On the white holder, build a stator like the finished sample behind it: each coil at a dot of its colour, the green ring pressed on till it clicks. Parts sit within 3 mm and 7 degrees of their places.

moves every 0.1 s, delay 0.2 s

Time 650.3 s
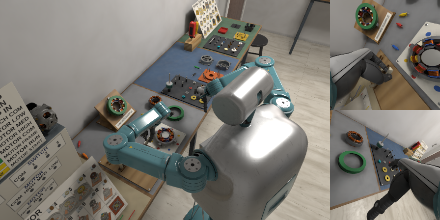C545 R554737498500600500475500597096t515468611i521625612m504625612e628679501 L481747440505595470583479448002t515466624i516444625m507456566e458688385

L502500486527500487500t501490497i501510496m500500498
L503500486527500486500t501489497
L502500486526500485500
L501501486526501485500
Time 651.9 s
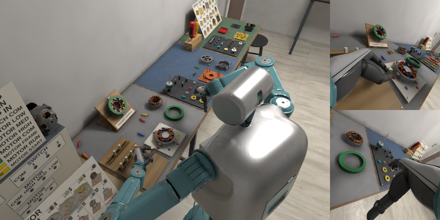C545 R554737498500600500475500597096t515468611i521625612m504625612e628679501 L486754427562548562572498430002t515466624i516443625m507455564e463700316

L500511499
L500507499m500501501
L500506500e505508498
hold
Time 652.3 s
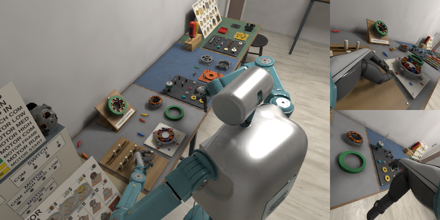C545 R554737498500600500475500597096t515468611i521625612m504625612e628679501 L486761426562548562572498430002t515466624i516443625m507455565e467707315

Lt500497499i500503499
Lt500499500i500501500
Lt500501500i500499500
Li500498500
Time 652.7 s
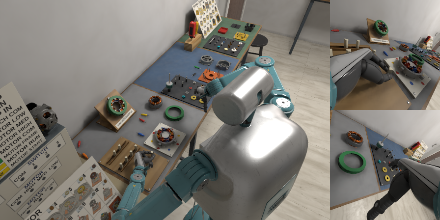C545 R554737498500600500475500597096t515468611i521625612m504625612e628679501 L486762427562548563572499430002t516466624i516443625m507456566e468709315

Lt500502500i500498500
Lt500503500i500497500
Lt499506500i499493500m500500501
Li499493500m500501503
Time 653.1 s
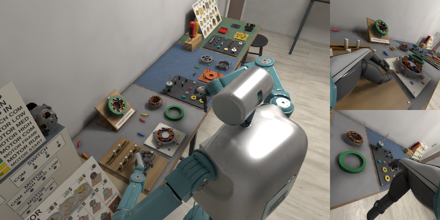C545 R554737498500600500475500597096t515468611i521625612m504625612e628679501 L486762427562548563572498430004t516468624i516441625m507456566e468709315

Li499494500m500502504
Lt500501500m500502504
Lm500501503
hold
